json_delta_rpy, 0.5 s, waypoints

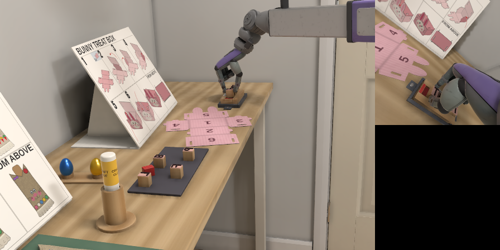R 805 -293 52, -9 -2 -100, 96 27 -10, 4, tips 16 28 122, 16 62 122, 7 33 70, -8 28 64, -17 30 57. Base. Camera 109 986 418, 53 -79 -31, -84 -54 -6

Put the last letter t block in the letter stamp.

{"arm": {"position": {"x": -1.6, "y": -5.7, "z": -6.1}, "rotation": {"roll": 1.4, "pitch": -4.8, "yaw": 0.0}, "grip": 0.00, "thumb": {"thumb_x": 1.4, "thumb_y": 13.8, "thumb_z": -4.1}, "index": {"index_x": 1.1, "index_y": -8.5, "index_z": -1.9}, "middle": {"middle_x": 0.0, "middle_y": 0.2, "middle_z": -0.3}, "ring": {"ring_x": -0.2, "ring_y": 0.1, "ring_z": -1.3}, "little": {"little_x": 0.5, "little_y": 0.0, "little_z": 0.6}}, "base": {"forward": 0.0, "left": -0.3, "turn_left": 0.0}}
